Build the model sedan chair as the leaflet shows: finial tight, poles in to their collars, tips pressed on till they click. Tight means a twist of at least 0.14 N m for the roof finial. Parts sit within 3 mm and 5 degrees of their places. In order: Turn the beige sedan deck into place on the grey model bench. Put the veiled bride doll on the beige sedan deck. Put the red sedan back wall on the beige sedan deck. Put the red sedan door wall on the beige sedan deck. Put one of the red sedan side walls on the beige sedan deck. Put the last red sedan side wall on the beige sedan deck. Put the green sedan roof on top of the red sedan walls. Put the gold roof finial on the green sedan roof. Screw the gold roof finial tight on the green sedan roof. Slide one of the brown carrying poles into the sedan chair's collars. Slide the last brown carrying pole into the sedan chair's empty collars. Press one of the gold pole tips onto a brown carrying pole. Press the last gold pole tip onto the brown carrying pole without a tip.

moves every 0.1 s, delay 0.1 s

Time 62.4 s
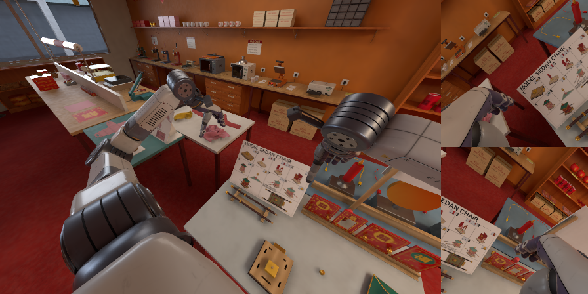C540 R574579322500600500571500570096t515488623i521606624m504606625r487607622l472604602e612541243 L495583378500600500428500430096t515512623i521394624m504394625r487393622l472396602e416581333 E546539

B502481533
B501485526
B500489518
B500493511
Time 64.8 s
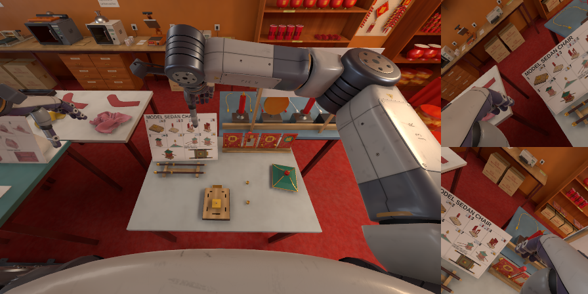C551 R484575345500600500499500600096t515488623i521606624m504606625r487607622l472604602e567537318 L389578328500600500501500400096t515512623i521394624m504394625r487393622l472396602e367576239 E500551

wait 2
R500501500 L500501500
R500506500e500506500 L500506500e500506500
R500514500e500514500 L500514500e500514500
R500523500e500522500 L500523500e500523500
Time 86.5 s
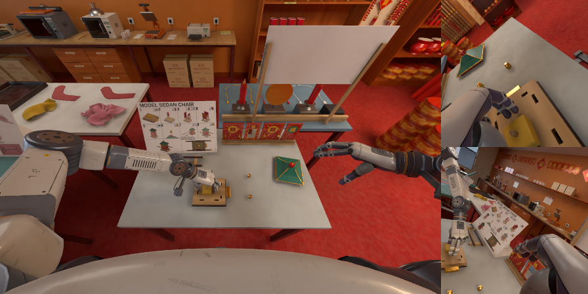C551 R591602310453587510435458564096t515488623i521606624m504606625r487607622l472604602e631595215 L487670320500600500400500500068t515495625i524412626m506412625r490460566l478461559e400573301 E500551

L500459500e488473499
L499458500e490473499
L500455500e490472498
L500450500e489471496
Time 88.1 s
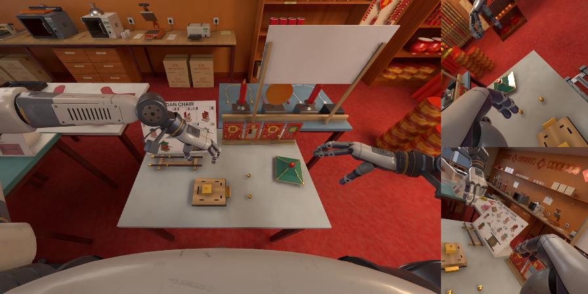C551 R591602310452587510435458564096t515488623i521606624m504606625r487607622l472604602e631595215 L487605320500600500400500500068t515495625i524412626m506412625r490460566l478461559e389539294 E500551

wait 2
L501500500
L502499500500500499500
L503499499499500498500
L505498498499501497500e500507501
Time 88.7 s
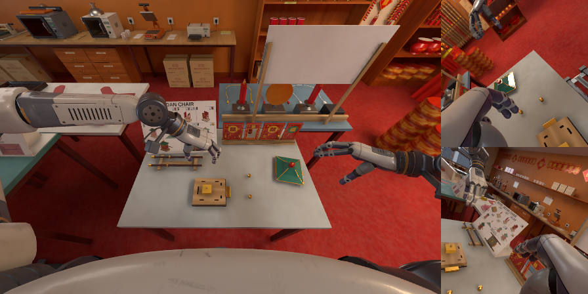C551 R591602310453587510435458564096t515488623i521606624m504606625r487607622l472604602e631595215 L488605320500600500400500500068t515495625i524412626m506412625r490460566l478461559e389539294 E500551

L507498497499501497500e498512501
L509497496499502496500e500515502
L510496495498502495500e498518501
L511494495498502494500e499520501
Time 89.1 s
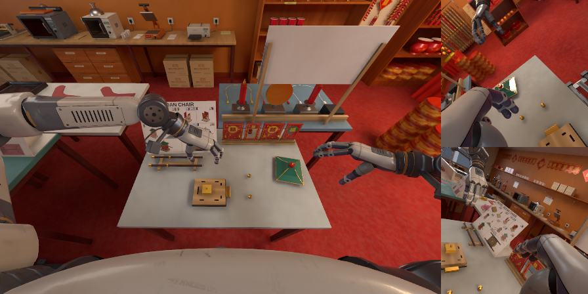C551 R591602310453587510435458564096t515488623i521606624m504606625r487607622l472604602e631595215 L490605319505600498400505501068t515495625i524412626m506412625r490460566l478461559e389543294 E500551

L511493495497501493500e498524500
L511493495497501492500e499525499
L511491496497501491500e499527498
L510490497497501491500e497529496
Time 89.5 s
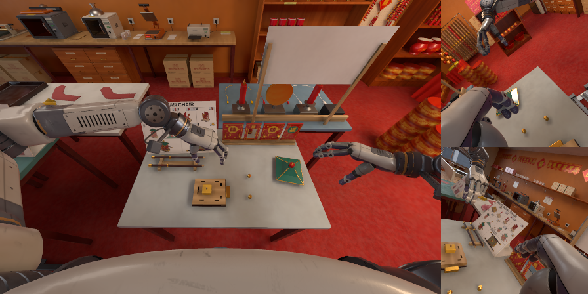C551 R591602310453587510435458564096t515488623i521606624m504606625r487607622l472604602e631595215 L496601316515599494401515503068t515495625i524412626m506412625r490460566l478461559e388554294 E500551

L508489498497500490500e498532494
L505490499497499490500e498534492
L503489500497498489500e497535489
L500489502497498489500e497535487
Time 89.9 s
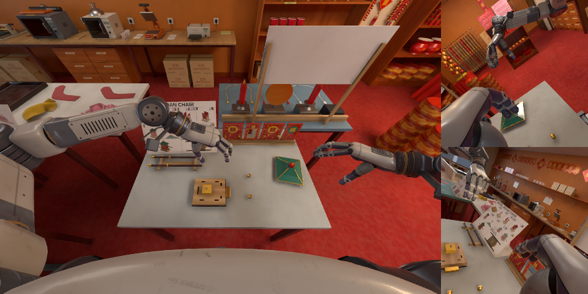C551 R591602310453587510435458564096t515488623i521606624m504606625r487607622l472604602e631595215 L499597316528596491404528502068t515495625i524412626m506412625r490460566l478461559e387567292 E500551

L496488503496497489500e497536484
L492489505496496489500e497536481
L487491506497495489500e497535478
L483493508497494490500e496534475
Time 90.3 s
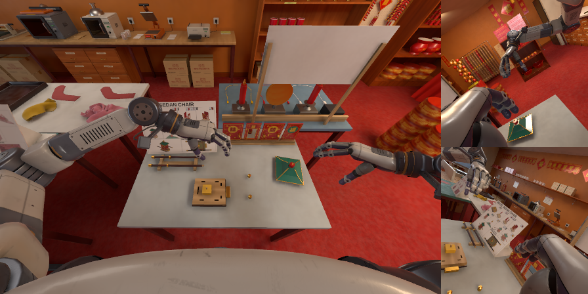C551 R591602310452587510435458564096t515488623i521606624m504606625r487607622l472604602e631595215 L498593317540591488408540497068t515495625i524412626m506412625r490460566l478461559e387577287 E500551

L478495509497492490500e496533472
L474497509496492491500e496530470
L470500509497491492500e496529467
L466502508497490494500e496526465
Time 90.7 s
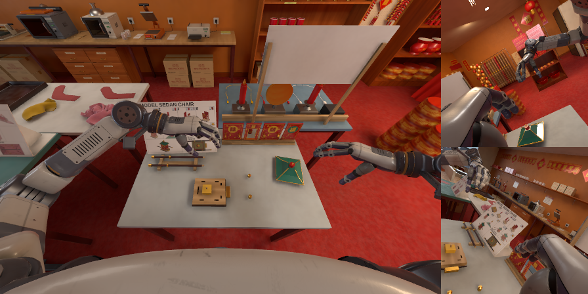C551 R591602310452587510435458564096t515488623i521606624m504606625r487607622l472604602e631595215 L491590320553584489416552487068t515495625i524412626m506412625r490460566l478461559e385590276 E500551

L463505507497489495500e496523463
L459506506497489496500e495519462
L457508504497489497500e495516461
L455510502497489498500e495513461
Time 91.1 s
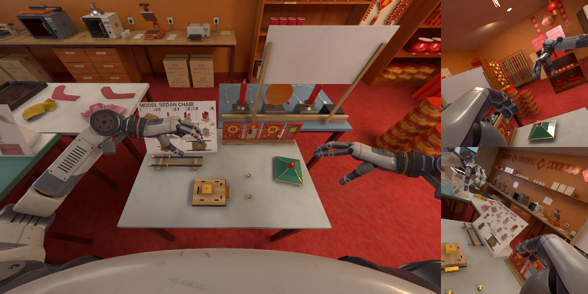C551 R591602310452587510435458564096t515488623i521606624m504606625r487607622l472604602e631595215 L477592323561579494423557473068t515495625i524412626m506412625r490460566l478461559e383599262 E500551

L455511499497489499500e496509461
L454511497498489500500e496506461
L455510494498490501500e496503462
L456510492497490502500e495500464
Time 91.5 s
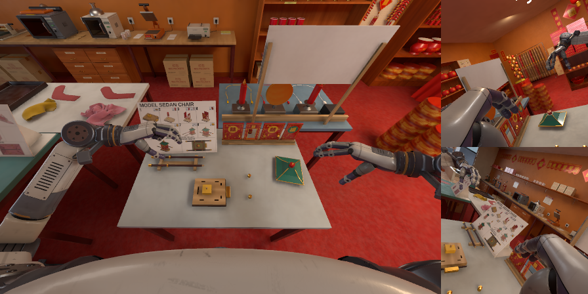C551 R591602310452587510435458564096t515488623i521606624m504606625r487607622l472604602e631595215 L459595323563578501429558460068t515495625i524412626m506412625r490460566l478461559e382603246 E500551

L457510491497491503500e495497466
L459509490498491504500e496495468
L461507488498492504500e496493470
L463506487498493505500e496492472
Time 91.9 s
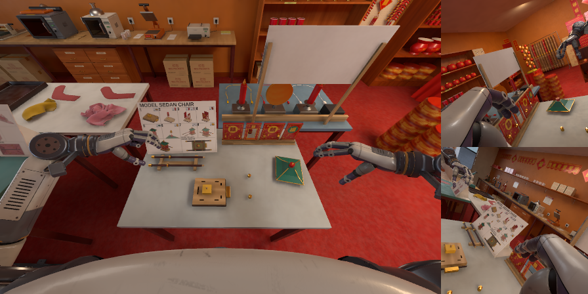C551 R591602310452587510435458564096t515488623i521606624m504606625r487607622l472604602e631595215 L442599320560580507433555449068t515495625i524412626m506412625r490460566l478461559e380603232 E500551

L466505487498494505500e496491475
L469504487498494505500e497491477
L472503488498495504500e497491479
L475502489498495504500e497490482
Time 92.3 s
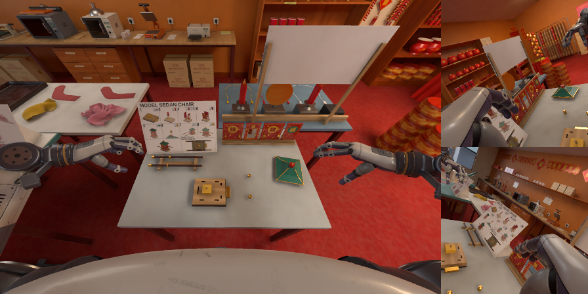C551 R591602310452587510435458564096t515488623i521606624m504606625r487607622l472604602e631595215 L427602314554584510436549441068t515495625i524412626m506412625r490460566l478461559e379599219 E500551

L479501490498496504500e497490485
L483500491498497504500e498492487
L486500492499498503500e498493490
L489500494499498503500
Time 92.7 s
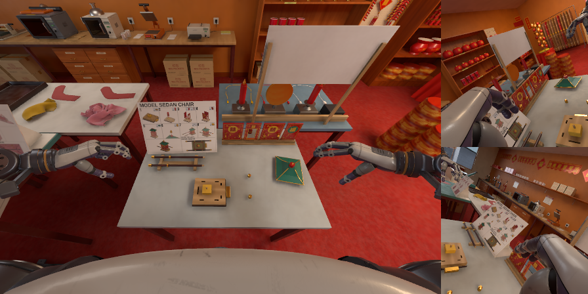C551 R591602310452587510435458564096t515488623i521606624m504606625r487607622l472604602e631595215 L419602310549586511436544437068t515495625i524412626m506412625r490460566l478461559e378596214 E500551

L492500496
hold
L498500499
hold
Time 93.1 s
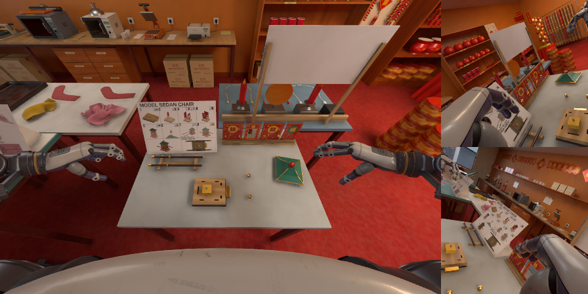C551 R591602310452587510435458564096t515488623i521606624m504606625r487607622l472604602e631595215 L416602308547587511436542435068t515495625i524412626m506412625r490460566l478461559e378595213 E500551

hold
hold
B500498497
B500489488
B500477475
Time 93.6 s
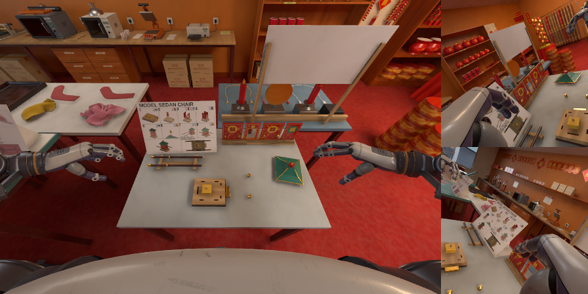C551 R592602310453588510435458564096t515488623i521606624m504606625r487607622l472604602e631595216 L416602308547587511437543436068t515495625i524412626m506412625r490460566l478461559e379595212 E500551

B500464462
B501454450
B504445441
B507438434
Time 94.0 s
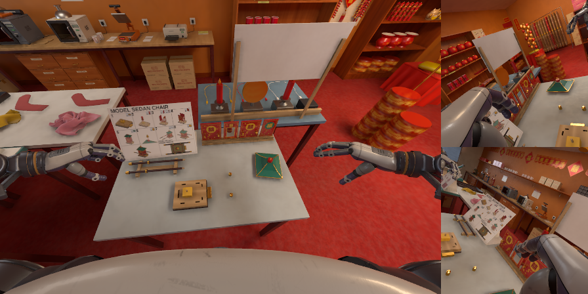C551 R592602310453588510435458564096t515488623i521606624m504606625r487607622l472604602e629595217 L416602308548587511436543436068t515495625i524412626m506412625r490460566l478461559e376595210 E500551

R500500501500500500500 B509434430
R500500500 B512433428
B516436430
B519441434
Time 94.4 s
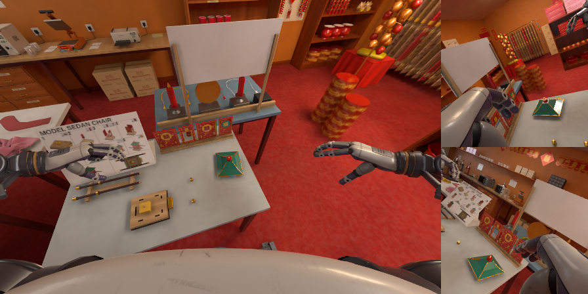C551 R591602310453587510436458564096t515488623i521606624m504606625r487607622l472604602e631595215 L416602308547587511436542436068t515495625i524412626m506412625r490460566l478461559e378595213 E500551

B519450442
B517459451
B514468461
B510479474
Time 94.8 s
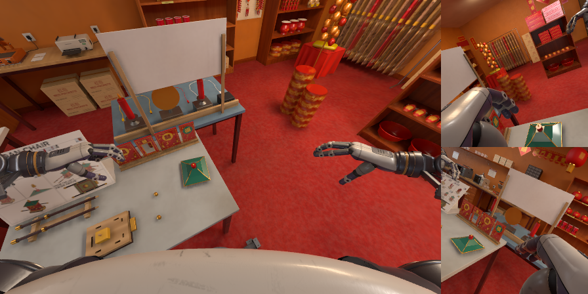C552 R591602310452587510436458564096t515488623i521606624m504606625r487607622l472604602e629595215 L416602308547588510436542435068t515495625i524412626m506412625r490460566l478461559e376595209 E500551

B505491488
hold
hold
hold
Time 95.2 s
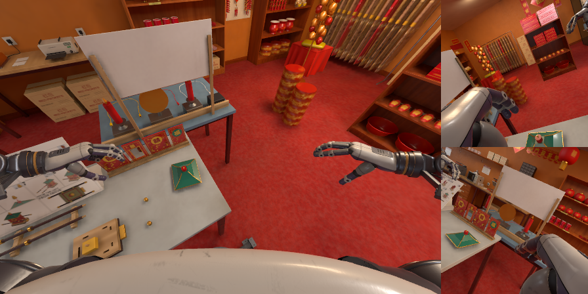C552 R591602310452587510435458564096t515488623i521606624m504606625r487607622l472604602e631595215 L416602308547588511436542435068t515495625i524412626m506412625r490460566l478461559e378595213 E500551

hold
hold
hold
hold
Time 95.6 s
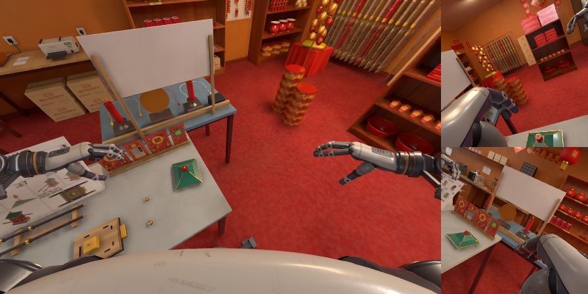C551 R591602310452587510435458564096t515488623i521606624m504606625r487607622l472604602e630595215 L416602308547588511436542435068t515495625i524412626m506412625r490460566l478461559e378595212 E500551

hold
hold
hold
L492507523499494504500t500498500i500502500m500504500
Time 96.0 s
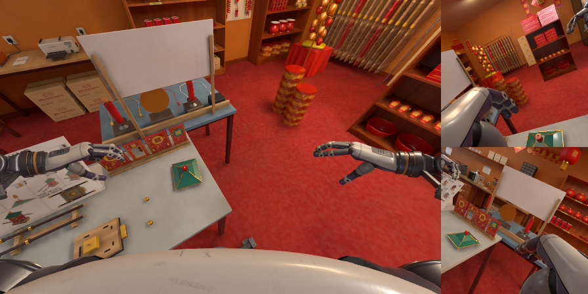C551 R591602310453588510435458564096t515488623i521606624m504606625r487607622l472604602e631595215 L416602308547587511436543436068t515495625i524412626m506412625r490460566l478461559e379595213 E500551

L482514545497487508500t500496500i500504500m500505500
L475519560496483510500m500505500
L475519561496483510500t500496500i500504500m500505500e478467536
L477518558497484510500t500497500i500504500
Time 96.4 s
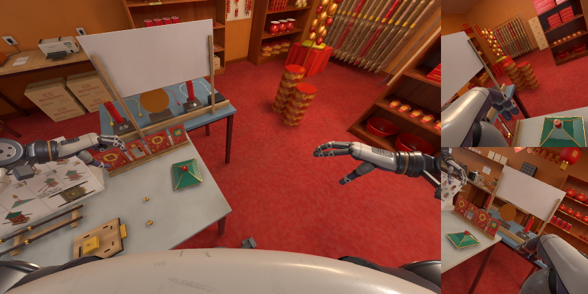C551 R591602310453588510435458564096t515488623i521606624m504606625r487607622l472604602e631595215 L409607325537592514444534424060t515492625i523416626m506417625r490460566l478461559e373590220 E500551

L479516553497484510500t500497500
L480515549497485509500t500501500i500500499e491475537
L480514546496486508500t500495500i500502500m500503500e503503539
L480514545496487507500t500501500i500501500m500501500e514528540
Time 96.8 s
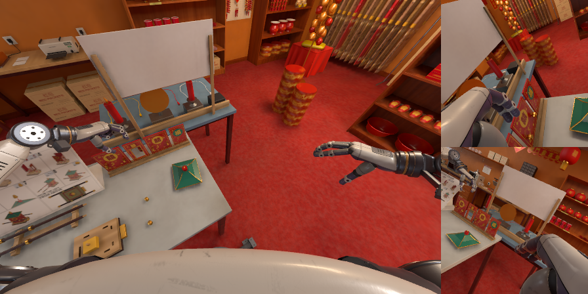C551 R591602310453588510435458564096t515488623i521606624m504606625r487607622l472604602e631595215 L400614345523596514457523413055t515489625i523419625m506420625r490460566l478461559e367577236 E500551

L480516550495485507500t500494499i500504500m500503499e521535547
L478518557494484508500t500499500i501500500m500499500
L477519561493483508500i500499500m500498500
L477520562493483508500t500501500
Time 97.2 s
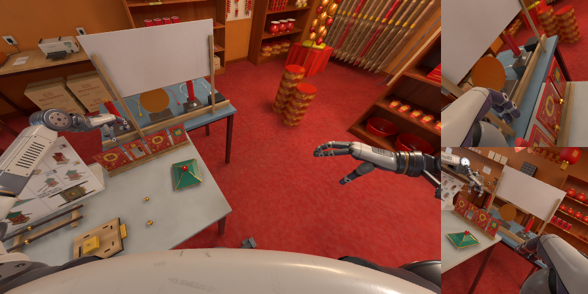C551 R591602310453588510435458564096t515488623i521606624m504606625r487607622l472604602e631595215 L391620364511599510473513405050t515486624i524421625m506421625r490460566l478461559e374587254 E500551

L479524556493484508500m500499500
L483527547494487507500
L487533534495490505500
L492539522497493503500
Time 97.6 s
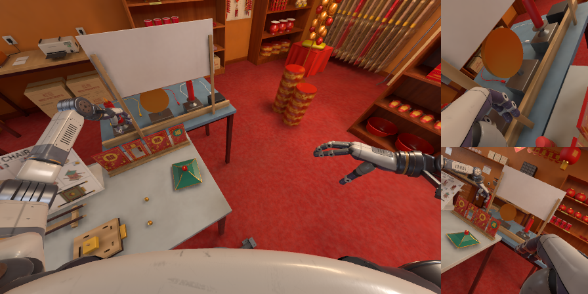C552 R591602310453588510435458564096t515488623i521606624m504606625r487607622l472604602e631595215 L382629384502600502491502400052t515487624i523419625m506420625r490460566l478461559e385590276 E500551

L496544510
L499546504
L500542501
L500536500
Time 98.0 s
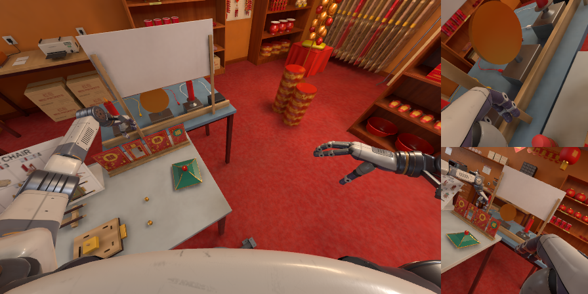C551 R591602310453588510435458564096t515488623i521606624m504606625r487607622l472604602e631595215 L380646388500600500495500400052t515487624i523419625m506420625r490460566l478461559e393592284 E500551

L500525500
L500516500
L500507500
hold
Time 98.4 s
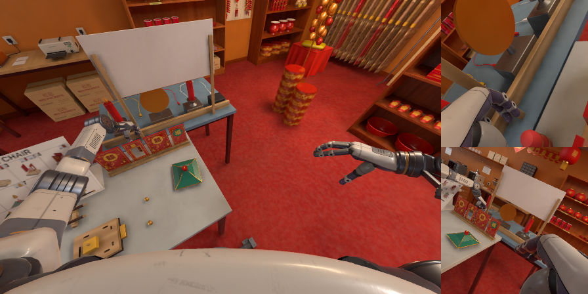C551 R591602310453588510435458564096t515488623i521606624m504606625r487607622l472604602e631595215 L380655388500600500495500400052t515487624i523419625m506420625r490460566l478461559e397595286 E500551

hold
hold
L500508500
L499515499
L499520499
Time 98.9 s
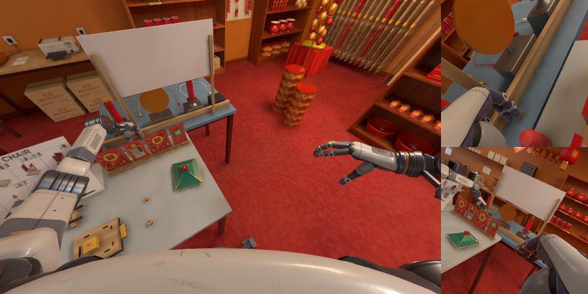C551 R591602310453587510435458564096t515488623i521606624m504606625r487607622l472604602e631595215 L380656388500600500495500400052t515487624i523419625m506420625r490460566l478461559e397595286 E500551

L499518499
L500515500
L500512500
L500508500
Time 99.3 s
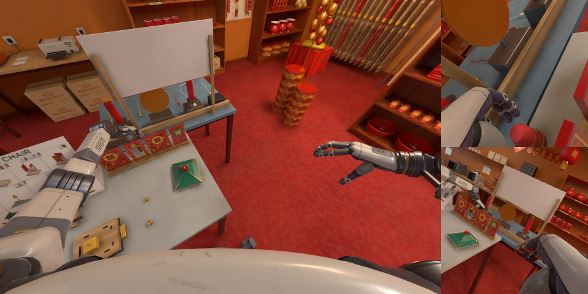C551 R591602310453588510435458564096t515488623i521606624m504606625r487607622l472604602e631595215 L380663388500600500495500400052t515487624i523419625m506420625r490460566l478461559e400596288 E500551

L500505500
L500502500500500501500
hold
hold
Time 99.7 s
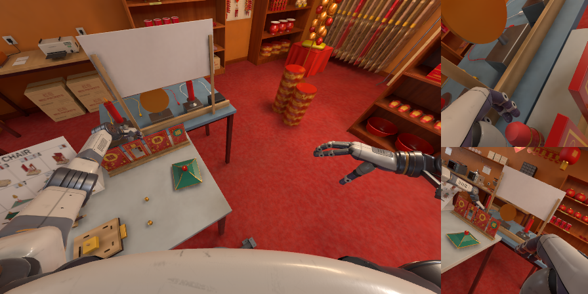C551 R591602310453588510435458564096t515488623i521606624m504606625r487607622l472604602e631595215 L380665388500600500495500400052t515487624i523419625m506420625r490460566l478461559e401597289 E500551

Lt500495500i500505500m500505500
hold
Lt500495500i500505500m500505500
Lt500496500i500505500m500505500
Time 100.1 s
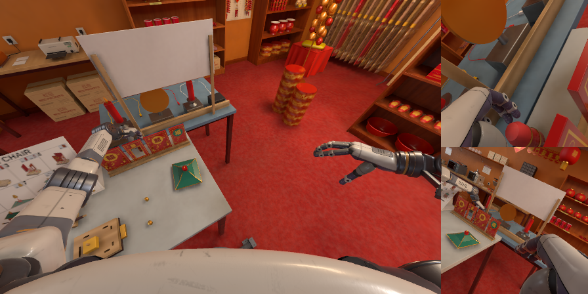C551 R591602310453588510435458564096t515488623i521606624m504606625r487607622l472604602e631595215 L380665388499600500495500400045t515483624i523423625m506423625r490460566l478461559e401597289 E500551

Lt500496500i500505500m500505500
Li500505500m500505500
Lt500496500i500505500m500505500
Lt500496500i500505500m500505500
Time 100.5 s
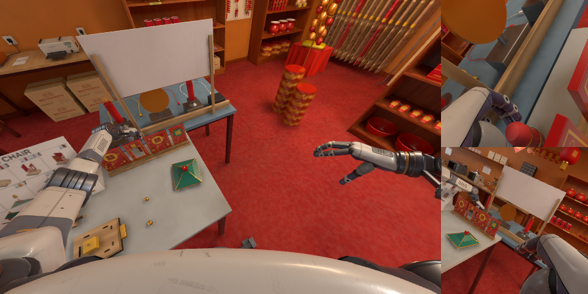C551 R591602310453588510435458564096t515488623i521606624m504606625r487607622l472604602e631595215 L380665388499600500495500400035t515479624i523429625m506429625r490460566l478461559e401597289 E500551

Lt500496500i500505500m500505500
Lt500496500i500506500m500505500
Lt500498500i500502500m500501500
Lt500493499i500502499m500502499r500500499l501500499
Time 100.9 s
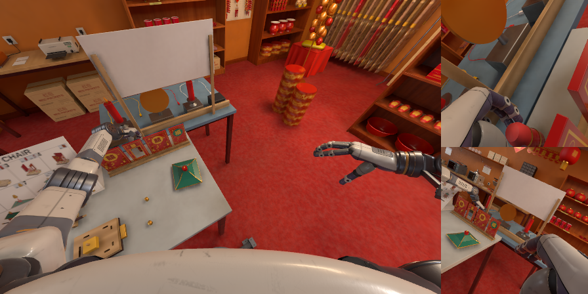C551 R591602310453587510435458564096t515488623i521606624m504606625r487607622l472604602e631595215 L380665388499600500495500400028t515477625i524434626m506434626r490460566l478461559e401597289 E500551

Lt501488497i499504498m500503498r500500497l501500497
Lt501487497i499505498m500504498
Lt501487497i499507498m500506498r500500497
Lr500500497l500500498
Ll500500498
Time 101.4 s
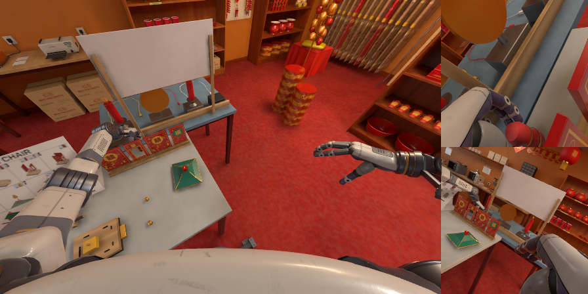C551 R591602310453588510435458564096t515488623i521606624m504606625r487607622l472604602e631595215 L380665388499600500495500400027t515475624i524433625m507434625r490460562l479461556e401597289 E500551

Lr500500497l500499498
Lr500499497l501499498
hold
L500498500r500499498l500499498
L500494500
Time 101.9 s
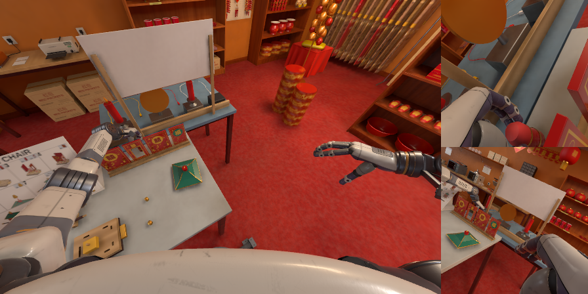C551 R591602310453588510435458564096t515488623i521606624m504606625r487607622l472604602e631595215 L380665388499600500495500400027t515475624i524433625m507434625r490459559l479460553e401597289 E500551

L500483500
L500467500r500499498l500499498
L499453500
L500446500
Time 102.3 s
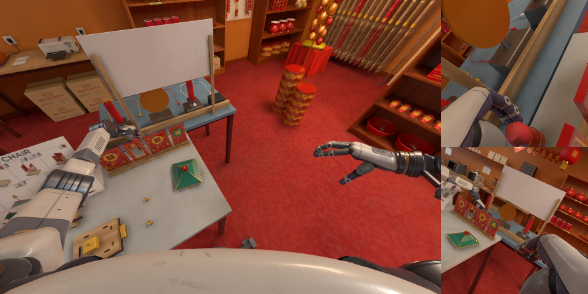C551 R591602310453587510435458564096t515488623i521606624m504606625r487607622l472604602e631595215 L380659388499600500495500400027t515475624i524433625m507434625r490459557l478459552e398596286 E500551

L500445500r499498499
L500444500e484482497
L499445498e484481496
L499448493
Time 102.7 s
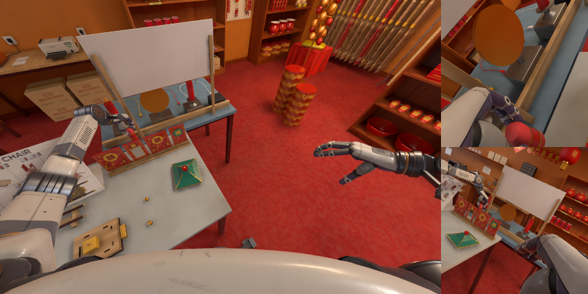C551 R591602310453587510435458564096t515488623i521606624m504606625r487607622l472604602e631595215 L380638388499600500495500400026t515475624i524433625m507434625r490457555l478458550e391591283 E500551

L500455482500501499500
L499462469500502499500
L498471454
L497477442500502500500
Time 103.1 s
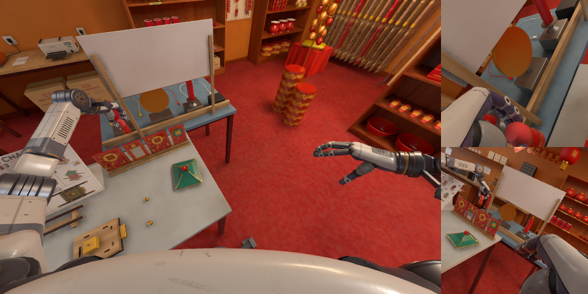C552 R591602310453587510435458564096t515488623i521606624m504606625r487607622l472604602e631595215 L380620382499600501494500400026t515475624i524433625m507434625r490457555l478458550e384587277 E500551

L497484436499503500500
L497488436499504499500
L498491441499503499500e470458440
L499494452500502499500e474441448
